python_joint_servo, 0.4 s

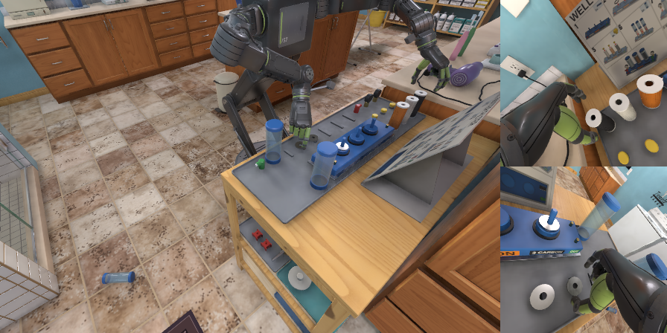R joints 99 46 -127 125 -135 85 -47, 424 -243 830, 2 0 -100, 74 -67 1, 44, tips 15 6 120, 15 88 121, 6 44 74, -10 40 66, -21 39 59. L joints 97 56 -103 97 63 -53 51, 582 284 930, 4 -1 -100, -100 1 -4, 73, tips 15 -2 125, 24 -91 125, 6 -91 125, -10 -41 66, -21 -39 60. Torso joints 385. Base. Camera 862 -816 1379, -57 42 -70, 62 78 -3
right.servo_j([1.724, 0.798, -2.209, 2.189, -2.349, 1.488, -0.827])
right.gripper.move(0.044)
right.move_thumb(0.015, 0.006, 0.120)
right.move_index(0.015, 0.088, 0.121)
right.move_middle(0.006, 0.044, 0.074)
right.move_ring(-0.010, 0.040, 0.066)
right.move_little(-0.021, 0.039, 0.059)
left.servo_j([1.691, 0.981, -1.801, 1.691, 1.099, -0.930, 0.896])
left.gripper.move(0.073)
left.move_thumb(0.015, -0.002, 0.125)
left.move_index(0.024, -0.091, 0.125)
left.move_middle(0.006, -0.091, 0.125)
left.move_ring(-0.010, -0.041, 0.066)
left.move_little(-0.021, -0.039, 0.060)
torso.move(0.385)
base.move(0.000, 0.000, 0.000)

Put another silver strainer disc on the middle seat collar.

right.servo_j([1.697, 0.809, -2.194, 2.202, -2.364, 1.513, -0.822])
right.move_middle(0.006, 0.043, 0.074)
left.servo_j([1.689, 0.981, -1.802, 1.690, 1.098, -0.929, 0.896])
left.move_thumb(0.015, -0.003, 0.125)
left.move_index(0.024, -0.090, 0.125)
left.move_ring(-0.010, -0.041, 0.065)
left.move_little(-0.022, -0.040, 0.059)
